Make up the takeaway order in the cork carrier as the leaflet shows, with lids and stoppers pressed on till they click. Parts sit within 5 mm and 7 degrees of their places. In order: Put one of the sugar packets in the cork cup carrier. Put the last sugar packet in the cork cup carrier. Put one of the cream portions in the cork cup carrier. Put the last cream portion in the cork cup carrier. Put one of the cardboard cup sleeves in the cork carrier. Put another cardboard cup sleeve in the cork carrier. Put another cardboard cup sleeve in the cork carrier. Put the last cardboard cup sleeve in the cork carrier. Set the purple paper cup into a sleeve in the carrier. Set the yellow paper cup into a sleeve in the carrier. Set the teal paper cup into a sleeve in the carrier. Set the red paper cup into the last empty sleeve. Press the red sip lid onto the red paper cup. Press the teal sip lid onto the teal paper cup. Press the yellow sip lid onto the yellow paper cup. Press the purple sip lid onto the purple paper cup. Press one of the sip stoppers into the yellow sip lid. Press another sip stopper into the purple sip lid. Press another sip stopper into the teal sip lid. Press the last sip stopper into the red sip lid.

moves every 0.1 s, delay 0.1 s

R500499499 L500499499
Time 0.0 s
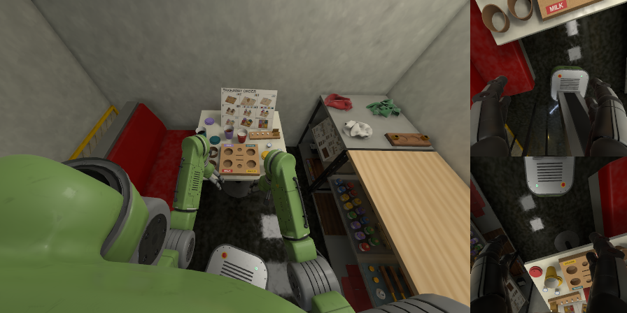C555 R537663315500600500405500532126t518426647i518574647m482574647r482426647e552624243 L469668335500600500595500468126t518574647i518426647m482426647r482574647e461626261

hold
Re500499501 Le500507502
hold
R500500498
hold
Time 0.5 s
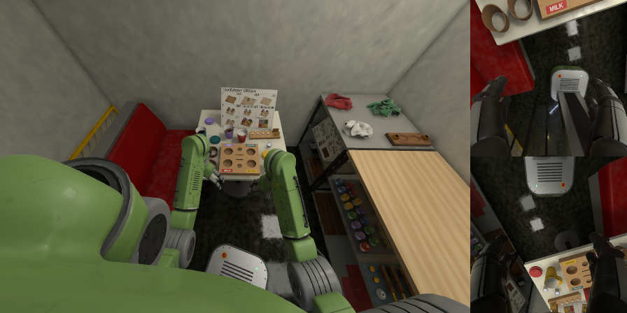C555 R537662315500600500405500532126t518426647i518574647m482574647r482426647e552623243 L469667335500600500595500468126t518574647i518426647m482426647r482574647e461627262

hold
hold
B501500501
B506498505
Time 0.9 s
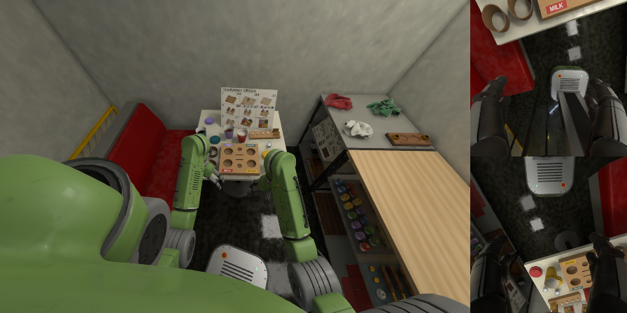C555 R537662315500600500405500532126t518426647i518574647m482574647r482426647e552623243 L469667335500600500595500468126t518574647i518426647m482426647r482574647e461626262

B513496512
B521493519
B529491526
B537488533
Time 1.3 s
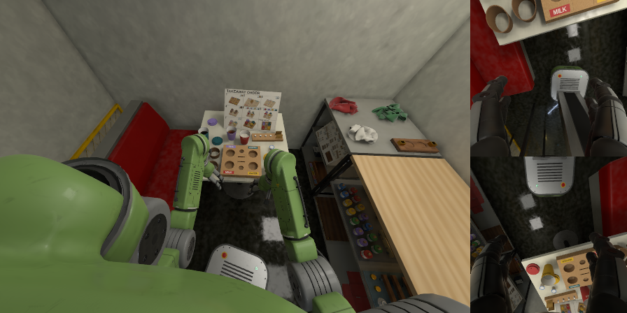C555 R538662316500600500405500532126t518426647i518574647m482574647r482426647e552624243 L470667336500600500595500468126t518574647i518426647m482426647r482574647e462627263

B543487539
B548485543
B553484548
B557484551
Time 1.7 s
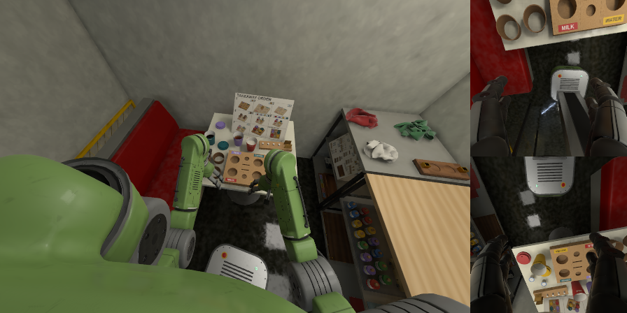C555 R537662315500600500405500532126t518426647i518574647m482574647r482426647e550623241 L469667335500600500595500468126t518574647i518426647m482426647r482574647e460626261

B560484554
B561483555
B561482555
B561482554
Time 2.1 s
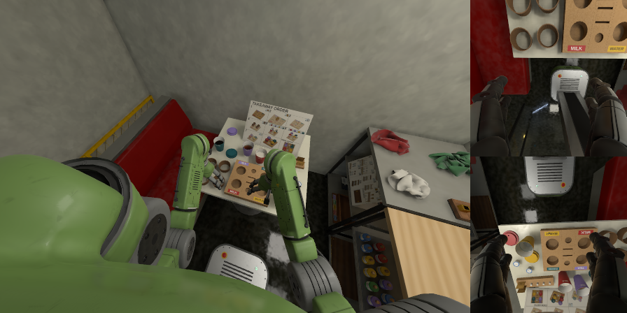C555 R537662315500600500405500532126t518426647i518574647m482574647r482426647e550623240 L469667335500600500595500468126t518574647i518426647m482426647r482574647e460626260

B559483553
B556484550
B552485547
B547486543
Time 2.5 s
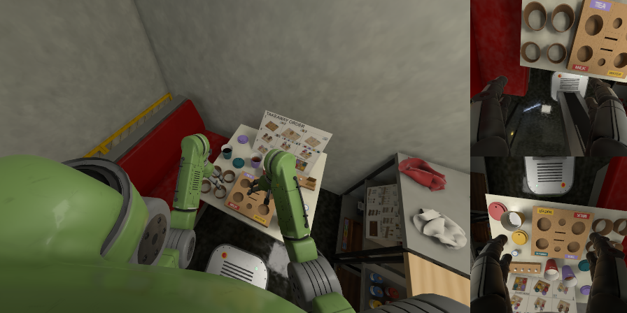C555 R537662315500600500405500532126t518426647i518574647m482574647r482426647e549623240 L469667335500600500595500468126t518574647i518426647m482426647r482574647e459626260

B541487538
B535489531
B527492524
L499499497 B520494518
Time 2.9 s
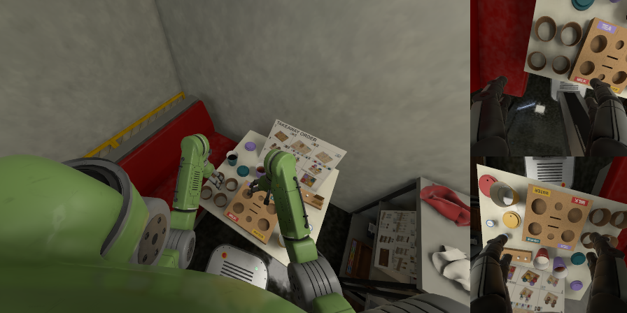C555 R537662314500600500405500532126t518426647i518574647m482574647r482426647e550623240 L469667334500600500595500468126t518574647i518426647m482426647r482574647e460626259

B512496511
hold
hold
hold
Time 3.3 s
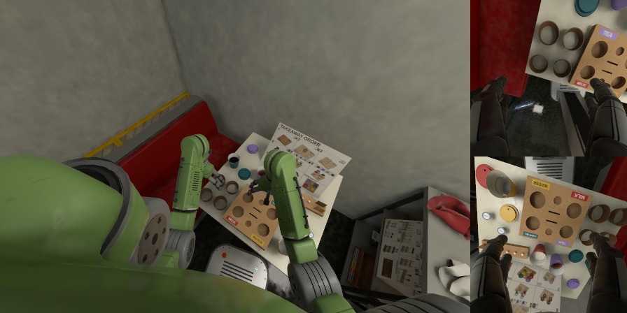C555 R537662314500600500405500532126t518426647i518574647m482574647r482426647e551623242 L469667334500600500595500468126t518574647i518426647m482426647r482574647e461626260

hold
hold
hold
hold
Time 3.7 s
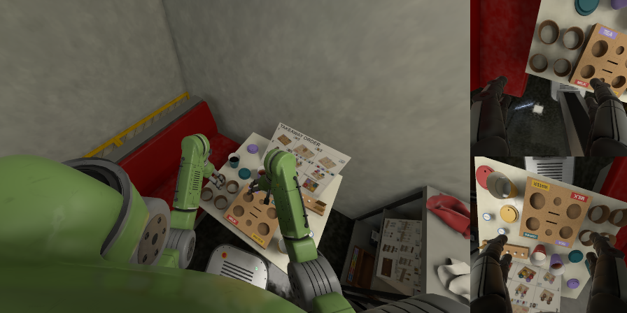C555 R537662315500600500405500532126t518426647i518574647m482574647r482426647e552623244 L469667335500600500595500468126t518574647i518426647m482426647r482574647e462626262

hold
hold
R509504499500496500500t500501500i500499500m500499500r500501500
R520509501500492500500t500507500i500494500m500494500r500506500e504499497
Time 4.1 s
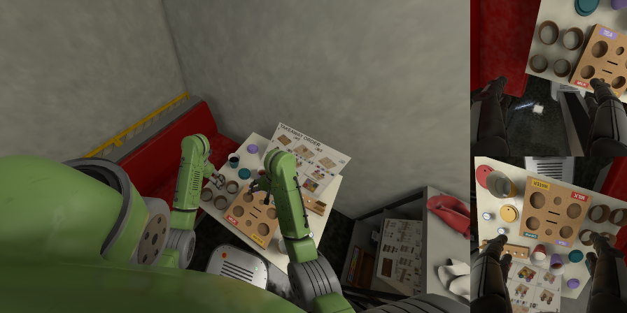C555 R538662315500600500405500531126t518426647i518574647m482574647r482426647e552623243 L469667335500600500595500468126t518574647i518426647m482426647r482574647e461626261

R529513502500488500500t500512500i500488500m500488500r500512500e505500496
R533515502500486500500t500511500i500489500m500489500r500511500e506502496
R535517502501485500500t500509499i500489499m500489499r500511499e506505497
R535517502501485500500t500506500i500489500m500489500r500511500e505504498
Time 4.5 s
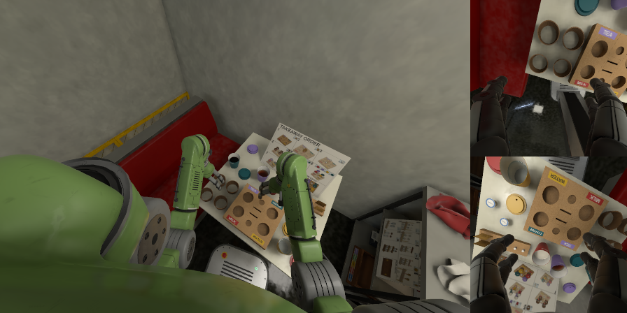C555 R550669317500600499401500514107t518438647i518562647m482562647r482438647e554624242 L469667335500600500595500468126t518574647i518426647m482426647r482574647e461627262

R534517502500485499500t500505500i500489500m500489500r500511500
R534515502500486499500t500505500i500488500m500488500r500512500
R534516502501486499500t500506500i500489500m500489500r500511500
R535516502501485499500t500508500i500489500m500489500r500511500
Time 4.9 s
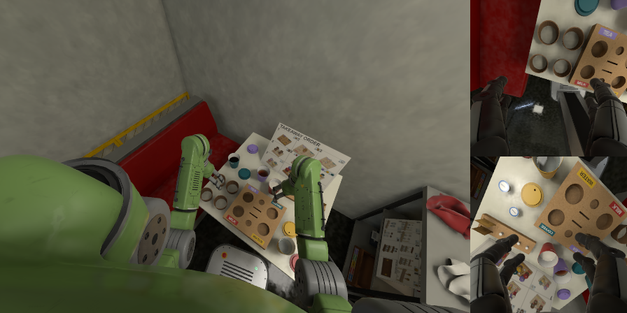C555 R564676318499600499400499492087t518445647i518548647m482548647r482452647e556625243 L469667335500600500595500468126t518574647i518426647m482426647r482574647e461627262

R535516502501485499500t500509500i500488500m500488500r500512500
R535516503501485499500t500509500i500488500m500488500r500512500
R535516503500485499500t500509500i500488500m500488500r500512500
R534516503500486499500t500509500i500488500m500488500r500512500
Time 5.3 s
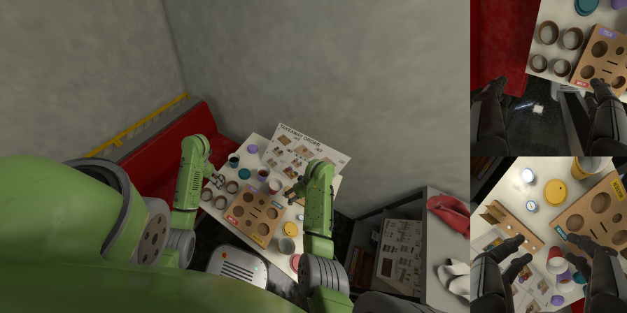C555 R579683320500600500405500470063t518456647i518535647m482535647r482465647e559627245 L469667335500600500595500468126t518574647i518426647m482426647r482574647e461627262

R534516502501486500500t500511500i500488500m500488500r500512500
R534516502501485500500t500512500i500487500m500487500r500513500
R535515502501485499500t500512500i500493500m500493500r500507500
R535516503501485499500t500512500i500494500m500494500r500506500
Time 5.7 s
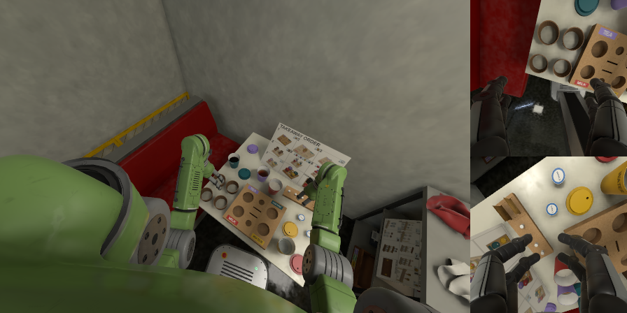C555 R594690321499600500413499450036t518469647i518521647m482521647r482479647e563627249 L469667335500600500595500468126t518574647i518426647m482426647r482574647e461627261

R534516503500485499500t500512500i500496500m500496500r500504500
R534516502500486499500t500503499i500493498m500493498r500507498
R534516502501486499500t500511495i500480492m500480492r500520492
R535516502501485499500t500504500i500499500m500499500r500501500
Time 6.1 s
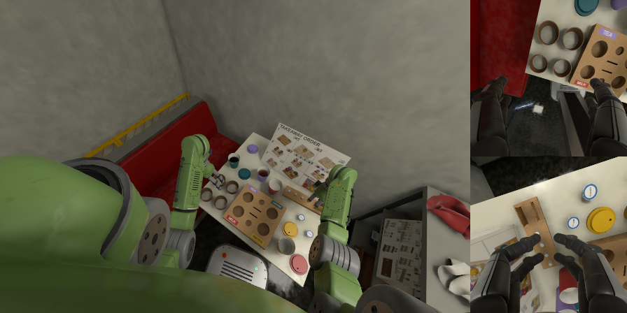C555 R608697322499600499426499433019t518480646i518515646m482515646r482485646e570627255 L469667335500600500595500468126t518574647i518426647m482426647r482574647e461627261

R534515503501485499500t500508498i500493497m500493497r500507497
R533515503501486499500t500496503i500510504m500509504r500491504
R528513502500488499500t500498501m500507502r500493502
R521509501500491499500
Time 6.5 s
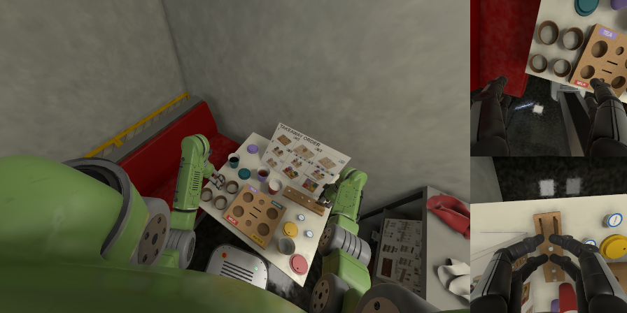C555 R623704324499600500441500419009t518485646i518510645m482510645r482490645e578625262 L469667335500600500595500468126t518574647i518426647m482426647r482574647e461627261

R511504501501495499500
hold
R499499499
hold
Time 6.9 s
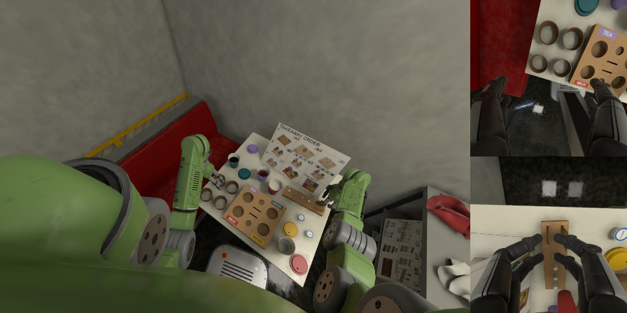C555 R627706324500600500447500415016t518484646i518515647m482516646r482484647e582624264 L469667335500600500595500468126t518574647i518426647m482426647r482574647e461627261

R499499499500500500500
hold
R499503501
R498509503
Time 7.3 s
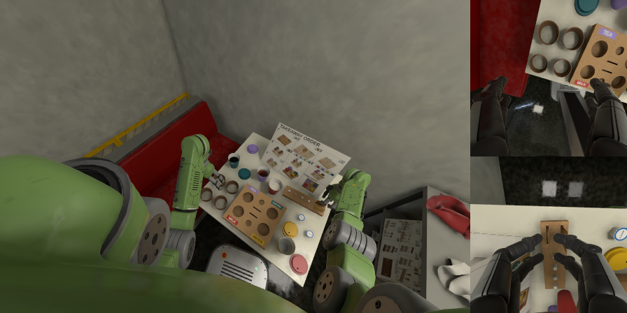C555 R627706325500600500447500415016t518484646i518516647m482516647r482484647e582624264 L469667335500600500595500468126t518574647i518426647m482426647r482574647e461627261

R497513504
R498516502500499500500
R499515500t500504500i500495500m500495500r500505500
R500511499
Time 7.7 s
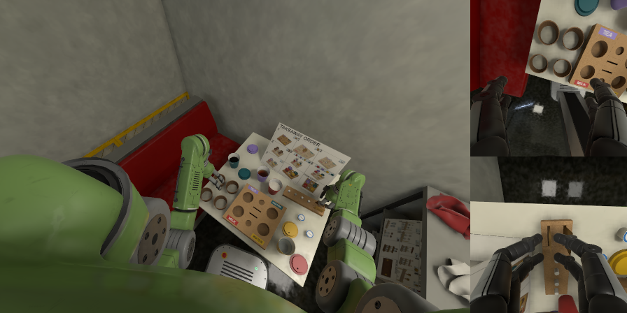C555 R626713326500600500448500415016t518484646i518516647m482516647r482484647e583624267 L469667335500600500595500468126t518574647i518426647m482426647r482574647e461627261

R499507498t500504500i500495500m500495500r500505500
Rt500504500i500494500m500495500r500505500
Rt500504500i500495500m500495500r500505500
Rt500504500i500494500m500495500r500505500
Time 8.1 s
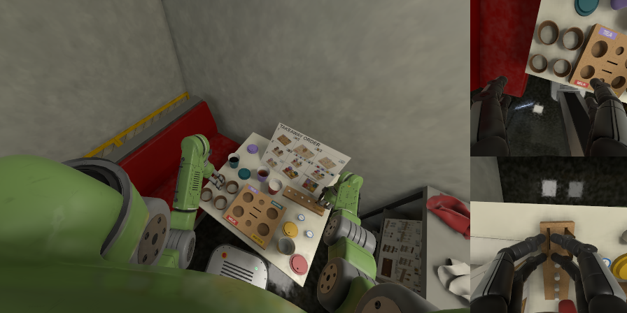C555 R626715326500600500448500415004t518489646i518509647m482510647r482490647e584624268 L469667335500600500595500468126t518574647i518426647m482426647r482574647e461627261

Rt500504501m500495500r500505500
Rt500502499i500496498m500496498r500504498
Rt500507496i500488494m500489494r500511494
Rt500511493i500481489m500482490r500518490
Rt500513494i500480490m500481490r500519490
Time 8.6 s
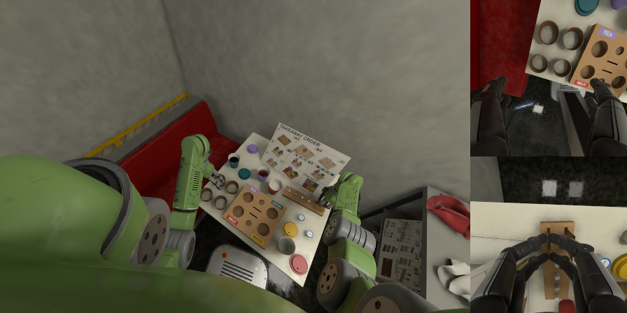C555 R626715326500600500448500415000t518491646i518506647m482508647r482492647e584624268 L469667335500600500595500468126t518574647i518426647m482426647r482574647e461627261

Rt500512494i500481490
hold
R499498499i500482490
hold
hold
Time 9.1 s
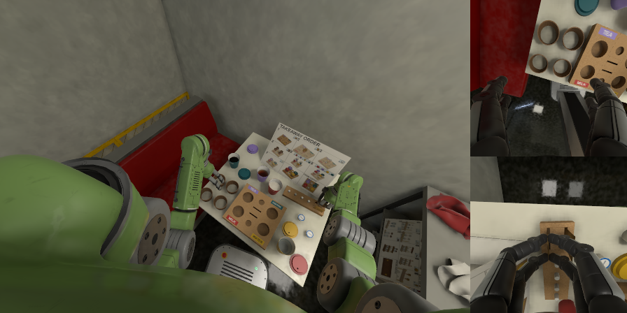C555 R626715326500600500448500415000t518492646i518505646m482507646r482493646e583624267 L469667335500600500595500468126t518574647i518426647m482426647r482574647e461627261

hold
R499487499
R497474499
R483465501500501499500
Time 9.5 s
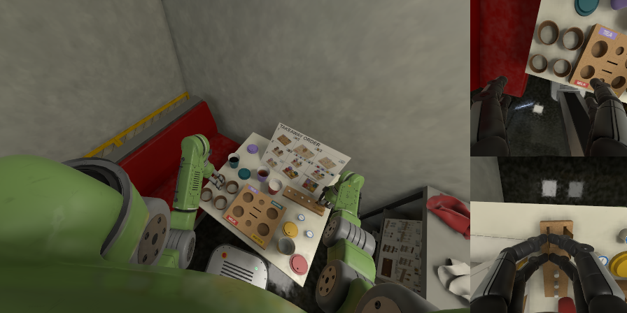C555 R626712326500600500447500415000t518492646i518505646m482507646r482493646e583625267 L469667335500600500595500468126t518574647i518426647m482426647r482574647e461627261

R467465503499501499500
R450476506498501498500
R439489507498501498500
R434499507498501498500
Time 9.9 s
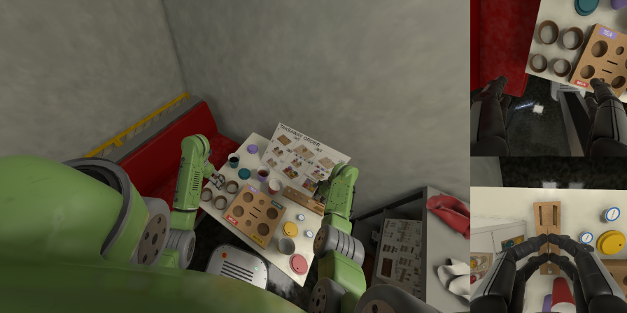C555 R611700328503600499446501416000t518492646i518505646m482507646r482493646e574625262 L469667335500600500595500468126t518574647i518426647m482426647r482574647e461627261

R434503506498501499500
R434504502498501499500
R434504498499501499500
R435504493499501498500
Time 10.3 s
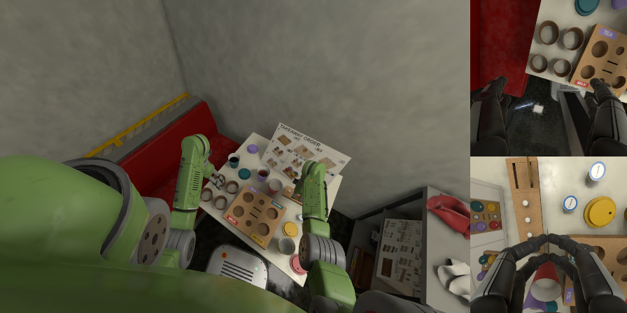C555 R584701329506600497445501416000t518492646i518505646m482507646r482493646e563628257 L469667335500600500595500468126t518574647i518426647m482426647r482574647e461627261

R435504489498501499500
R435504486498501499500
R437504484499501499500
R439505481499502499500
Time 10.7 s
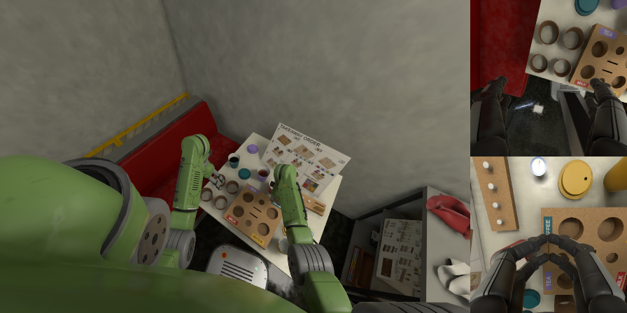C555 R557703325509599494444501417000t518492646i518505646m482507646r482493646e555631252 L469667335500600500595500468126t518574647i518426647m482426647r482574647e461627261

R442504482498502499500
R454503485
R468502490499500500500
R484501494
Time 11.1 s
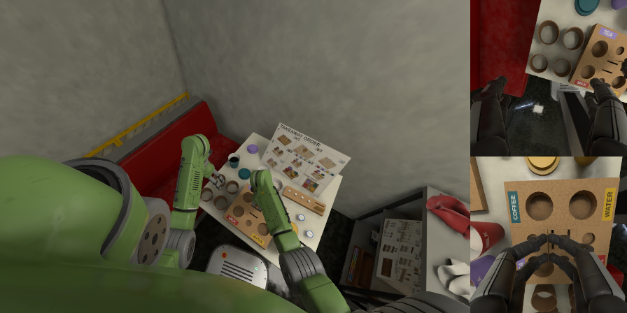C555 R536705318512599493442501418000t518492646i518505646m482507646r482493646e549632249 L469667335500600500595500468126t518574647i518426647m482426647r482574647e462627262

hold
hold
hold
R500499499
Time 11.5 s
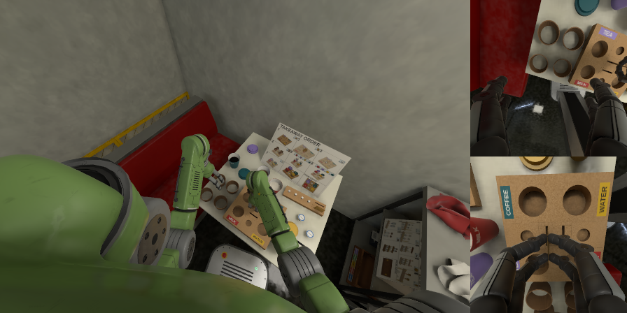C555 R533705317511599492442500418000t518492646i518505646m482507646r482493646e548632249 L469667335500600500595500468126t518574647i518426647m482426647r482574647e461627262

hold
R501500500
R502500501
R502503501
R501505500
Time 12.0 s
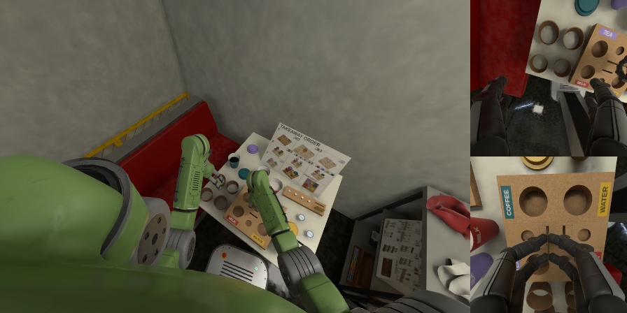C555 R533705318511599492442500418000t518492646i518505646m482507646r482493646e548632249 L469667335500600500595500468126t518574647i518426647m482426647r482574647e462627262

R500507500501500501500
R499507500502500502500
R501509498504500505500
R504511496506500507500
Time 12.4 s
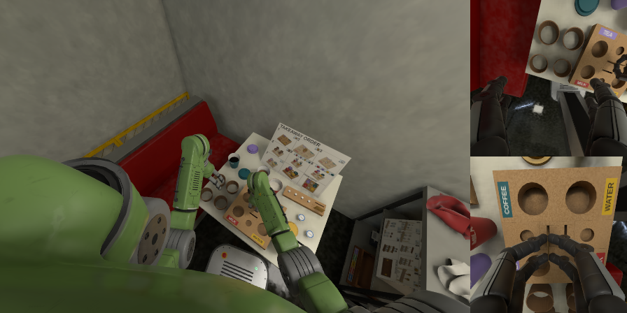C555 R533708318509599494442500418000t518492646i518505646m482507646r482493646e548633249 L469667335500600500595500468126t518574647i518426647m482426647r482574647e461627261

R505512496505500507500
R504512496504500505500
R503511497502500503500
R501508498
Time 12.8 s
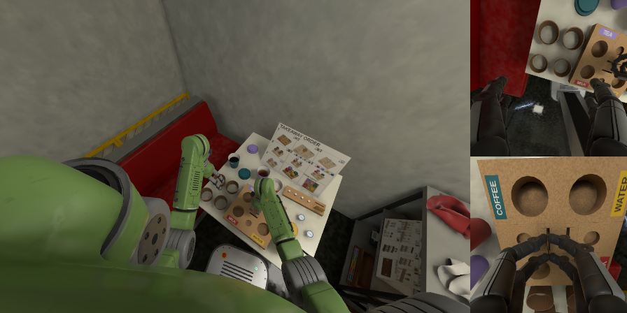C555 R534714317501600500442500418000t518492646i518505646m482507646r482493646e551636244 L469667335500600500595500468126t518574647i518426647m482426647r482574647e461627262

R500504500
hold
hold
hold
hold
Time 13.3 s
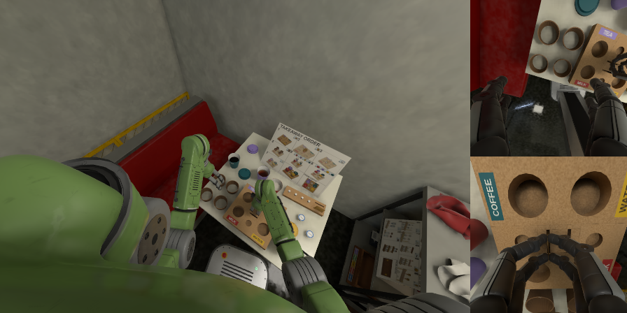C555 R535715317500600500442500418000t518492646i518505646m482507646r482493646e551636243 L469667335500600500595500468126t518574647i518426647m482426647r482574647e462627261

hold
R501500499
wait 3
R500499499t500506497i500491496m500491496r500510496
R500498499t501500500i500499500m500499500r500501500
Rt500499500i500501500m500501500r500499500
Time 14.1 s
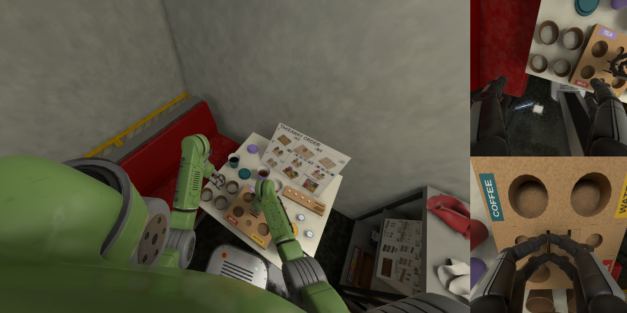C555 R535715317500600500442500418000t518492646i518506646m482507646r482493646e551636244 L469667335500600500595500468126t518574647i518426647m482426647r482574647e461627262

Rt500499500i500501500m500501500r500498500
Rt500498499i500502499m500502499r500498499
R500499499t500497499i500502499m500502499r500498499
R500497499t500494500i500508500m500506500r500494500
R501494499
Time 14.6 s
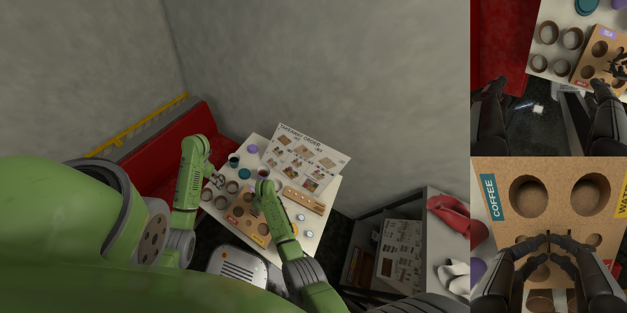C555 R535715317500600500442500418003t519489645i518508646m482509646r482490646e551636243 L469667335500600500595500468126t518574647i518426647m482426647r482574647e461627262

R503486499t500498501
R509478499t500497500i500505500m500505500r500496500
R529478500t500494501i500507500m500508500r500493500
R549485499500499500500
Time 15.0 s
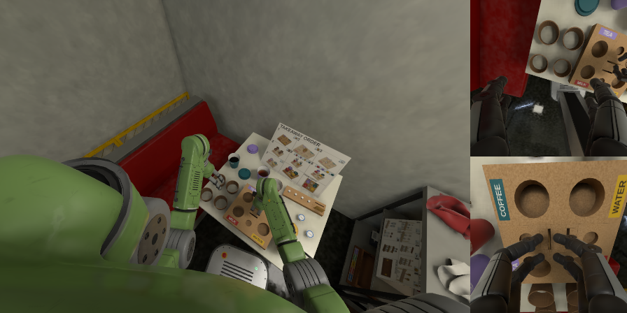C555 R536710317500600500442500418015t519484646i518516646m482515646r482485646e552635242 L469667335500600500595500468126t518574647i518426647m482426647r482574647e462627261

R561493499
R564498499500498499500
R565500499i500501500
R565500499500499499500
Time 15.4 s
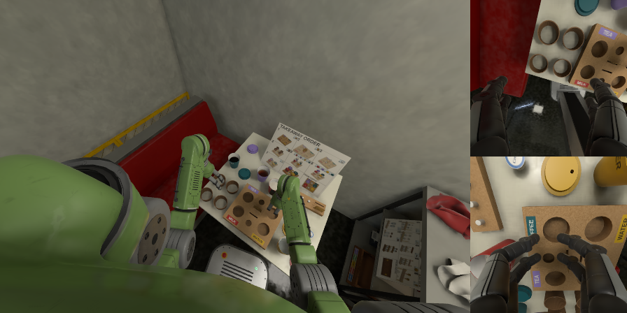C555 R559706317499600500444500417027t519479647i518521647m482522646r482479646e555634241 L469667335500600500595500468126t518574647i518426647m482426647r482574647e461627262

R565500499500499499500
R565500499500498499500
R565500499
R565500499500499499500
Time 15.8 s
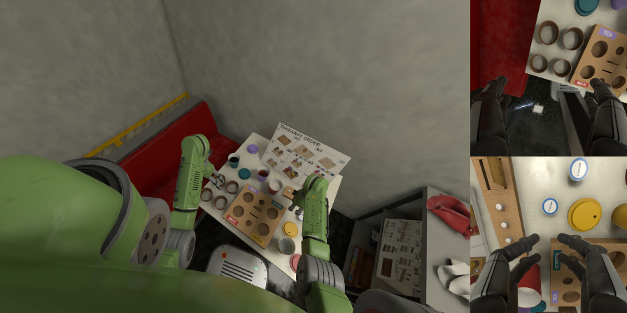C555 R586706317499600500445500416027t519479647i518522647m482522646r482478646e561633245 L469667335500600500595500468126t518574647i518426647m482426647r482574647e461627262

R563500499500499499500
R559500499500498498500
R548499499
R533499499
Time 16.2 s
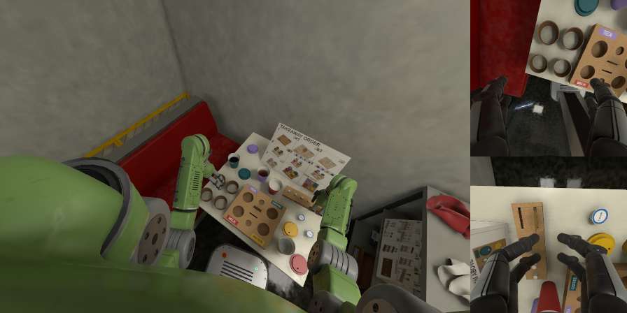C555 R612706317499600500447500415027t519479647i518522647m482522646r482478646e571631253 L469667335500600500595500468126t518574647i518426647m482426647r482574647e461627261

R517499500
hold
Re502494503
hold
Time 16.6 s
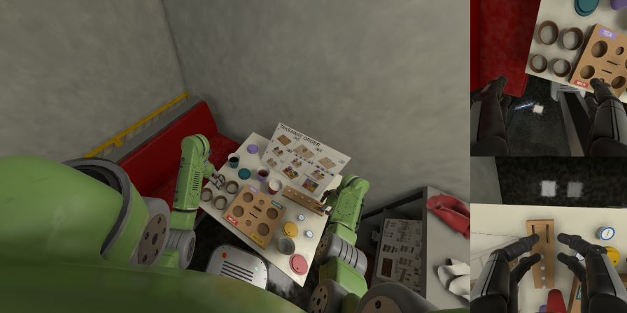C555 R621706317500600500447500415027t519479647i518522647m482522646r482478646e576629256 L469667335500600500595500468126t518574647i518426647m482426647r482574647e461627261

hold
R500505501
R500512502
R500517502
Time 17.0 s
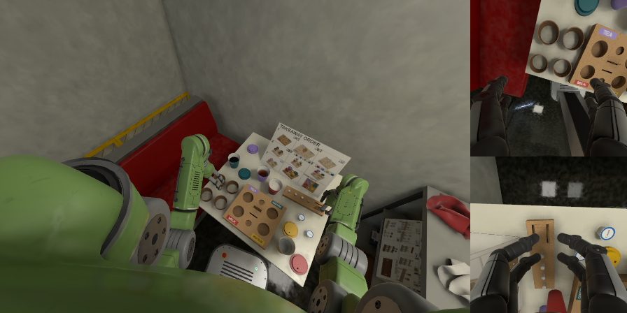C555 R622707318500600500447500415027t519479647i518522647m482522646r482478646e576629257 L469667335500600500595500468126t518574647i518426647m482426647r482574647e461627261

R500517500t500504500i500497500m500498500r500502500
R499513499t500506500i500495500m500496500r500505500
R499509499m500496500
R499504499t500506500i500495500m500496500r500505500
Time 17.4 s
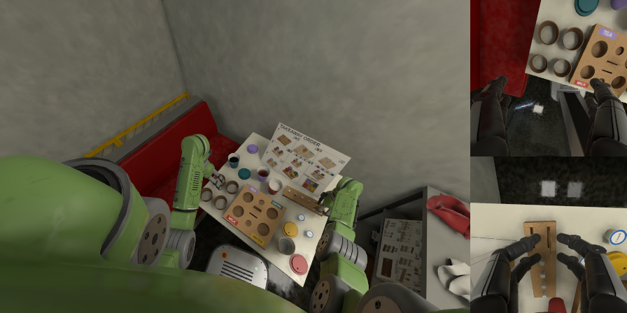C555 R621714318500600500447500415022t519482647i518520647m482521646r482480646e577629258 L469667335500600500595500468126t518574647i518426647m482426647r482574647e461627261

Rt500506500i500495500m500496500r500505500
R500499499t500506500i500495500m500496500r500505500
Rt500506500i500495500m500496500r500505500
Rt500506500i500495500m500495500r500505500
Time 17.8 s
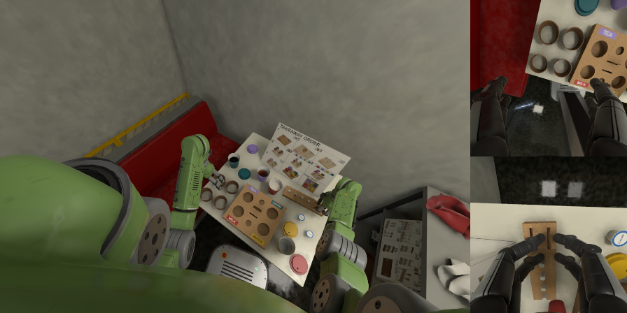C555 R621715318501600500447500415009t519489647i518514647m482516646r482486647e577630259 L469667335500600500595500468126t518574647i518426647m482426647r482574647e461627261

Rt500505500i500495500r500505500
Ri500495500m500495500r500505500
Rt500501500i500499500m500495500r500505500
Rm500495500r500505500
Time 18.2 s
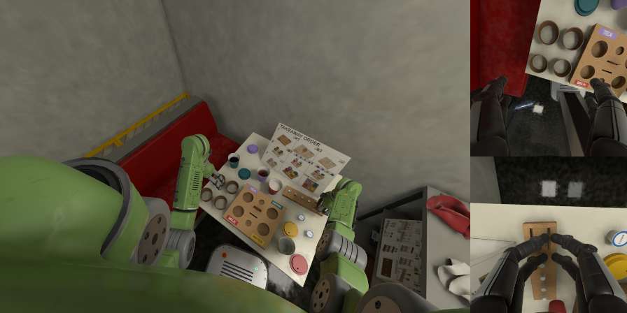C555 R622715318501600500447500415000t519494647i518510647m482511646r482491647e577630259 L469667335500600500595500468126t518574647i518426647m482426647r482574647e461627261

Ri500500499m500498500
Rt500507497i500490496m500493497r500507497
Rt500512494i500482492m500486493r500514492
Rt500516492i500477489m500480489r500519489
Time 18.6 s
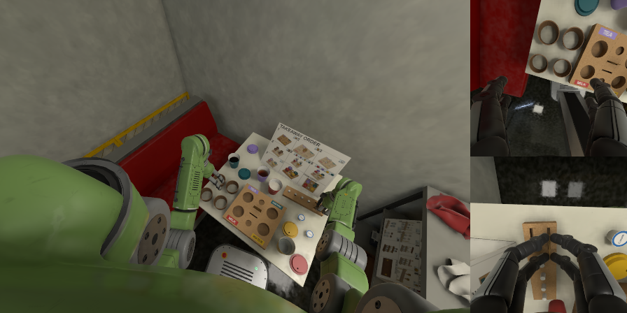C555 R621715318500600500447500415000t519495647i518510647m482509647r482494647e577630259 L469667335500600500595500468126t518574647i518426647m482426647r482574647e461627261

hold
R499493499i500479490
R499481499t500514493
R491470497
